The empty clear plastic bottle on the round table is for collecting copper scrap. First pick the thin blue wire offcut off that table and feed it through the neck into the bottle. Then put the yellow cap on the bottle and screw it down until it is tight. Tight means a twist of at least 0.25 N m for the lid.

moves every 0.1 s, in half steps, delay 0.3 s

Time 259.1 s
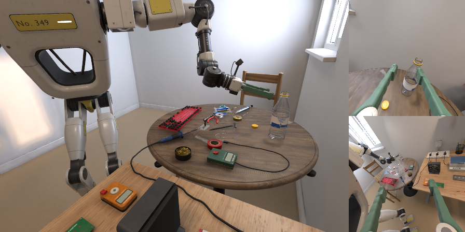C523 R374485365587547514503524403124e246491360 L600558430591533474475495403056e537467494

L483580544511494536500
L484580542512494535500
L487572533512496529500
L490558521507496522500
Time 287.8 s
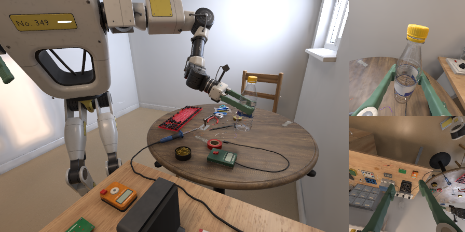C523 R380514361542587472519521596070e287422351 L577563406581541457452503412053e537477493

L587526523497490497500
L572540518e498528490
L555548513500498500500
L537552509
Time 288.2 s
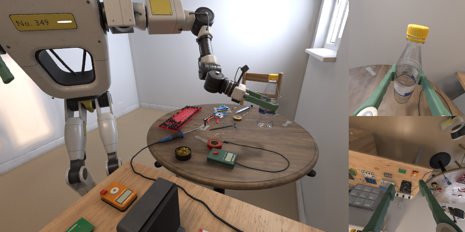C523 R380514361542587472519521596070e287422351 L600564412588535468465500406053e537477492

L520552507
L509542502
L503528500
L500516500
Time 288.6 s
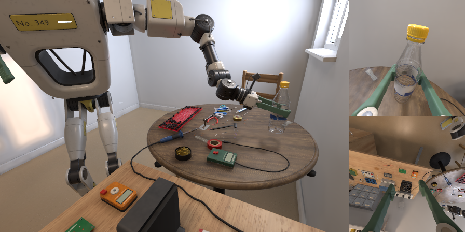C523 R380514361542587472519521596070e287422351 L613574415589534470468500405053e536486490

L500510500
L500506500
hold
hold
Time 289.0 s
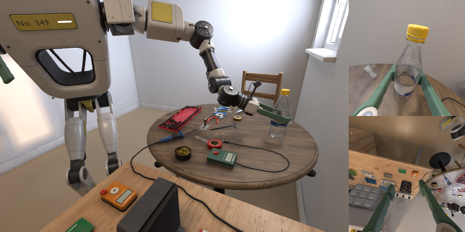C523 R380514361542587472519521596070e287422351 L615580415589534470468500405053e535492488

hold
L500498500500500500510
L500498500500500500508
L500500500
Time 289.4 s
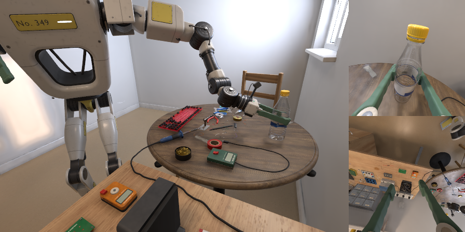C523 R380514361542587472519521596070e287422351 L615581415589534470468500405053e535493488

hold
hold
hold
L500500500500500500510
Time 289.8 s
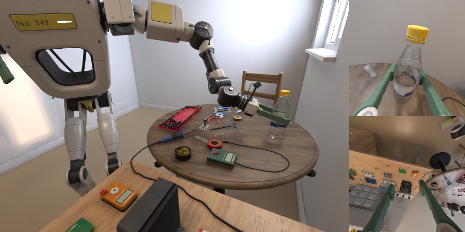C523 R380514361542587472519521596070e287422351 L615581415589534470468500405061e535492488

hold
hold
hold
hold
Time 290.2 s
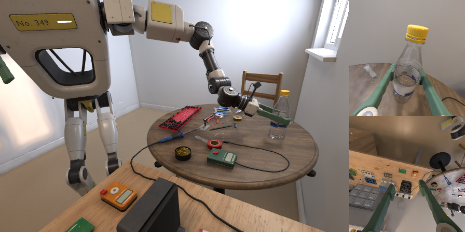C523 R380514361542587472519521596070e287422351 L615581415589534470468500405062e535493488

hold
L500500500500500500525
hold
hold
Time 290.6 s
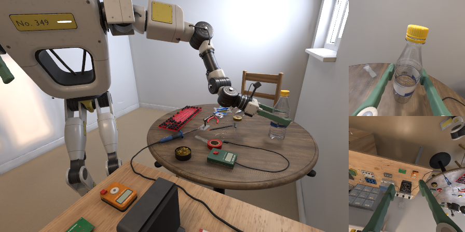C523 R380514361542587472519521596070e287422351 L615581415589534470468500405072e535493488

hold
L497498500500500500504
L492496503
L481494507
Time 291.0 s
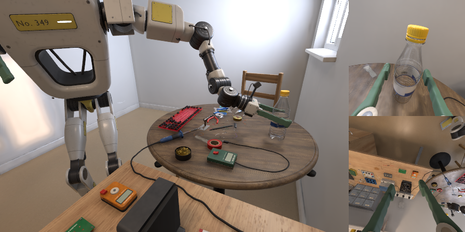C523 R380514361542587472519521596070e287422351 L615581415589534470468500405097e535493488

L468490509
L454484516502500501500
L442476521502500504500
L432466523502500510500
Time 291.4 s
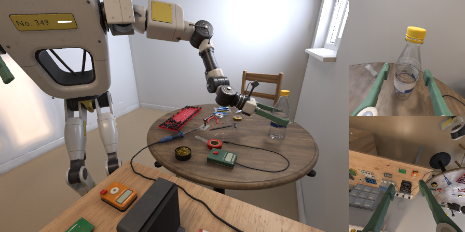C523 R380514361542587472519521596070e287422351 L612580416589534470468500405101e535491489

L425460525504500514500
L428456522507500517500
L438460520507500519500
L450466517505500518500
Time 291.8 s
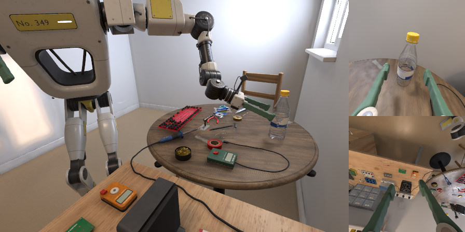C523 R380514361542587472519521596070e287422351 L598574421587540470468500405101e537481492

L465476512505498512500
L479486508
L492494503502500504500
hold
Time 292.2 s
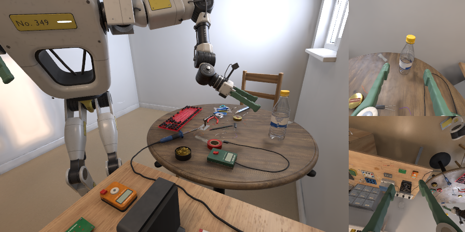C523 R380514361542587472519521596070e287422351 L585566425581551472468500405101e537461495

hold
hold
hold
hold
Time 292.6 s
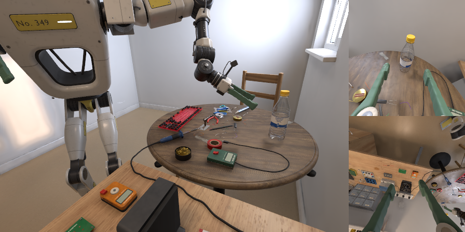C523 R380514361542587472519521596070e287422351 L583564426580554473468500405101e536457495

hold
hold
hold
hold
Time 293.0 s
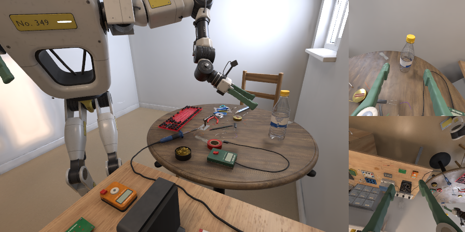C523 R380514361542587472519521596070e287422351 L583564426580554473468500405101e536457495

hold
hold
hold
hold
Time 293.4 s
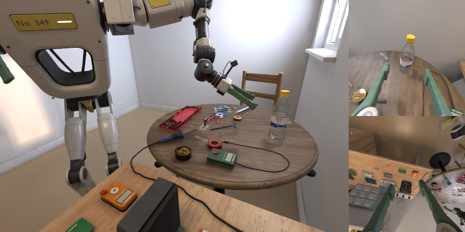C523 R380514361542587472519521596070e287422351 L583564426580554473468500405101e536457495

done
